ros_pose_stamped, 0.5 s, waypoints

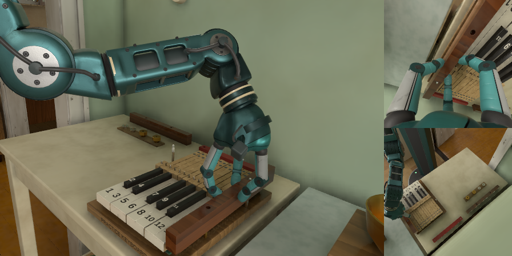R 568 170 83, 0 4 -100, -80 60 3, 37, tips 0 -17 154, 27 16 153, -27 16 153. Base. Camera 513 -300 358, -6 94 -33, 99 8 6
pose: {position: {x: 0.5678, y: 0.1697, z: 0.0825}, orientation: {x: -0.445, y: 0.895, z: 0.019, w: 0.010}}
gripper: {position: 0.0368}
thumb: {thumb_x: 0.0000, thumb_y: -0.0173, thumb_z: 0.1539}
index: {index_x: 0.0271, index_y: 0.0156, index_z: 0.1527}
middle: {middle_x: -0.0273, middle_y: 0.0158, middle_z: 0.1531}
base: {forward: 0.0000, left: 0.0000, turn_left: 0.000}

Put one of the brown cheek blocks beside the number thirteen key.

pose: {position: {x: 0.5684, y: 0.1703, z: 0.0726}, orientation: {x: -0.445, y: 0.896, z: 0.014, w: 0.006}}
gripper: {position: 0.0219}
thumb: {thumb_x: 0.0000, thumb_y: 0.0003, thumb_z: 0.1453}
index: {index_x: 0.0245, index_y: 0.0143, index_z: 0.1520}
middle: {middle_x: -0.0246, middle_y: 0.0143, middle_z: 0.1526}
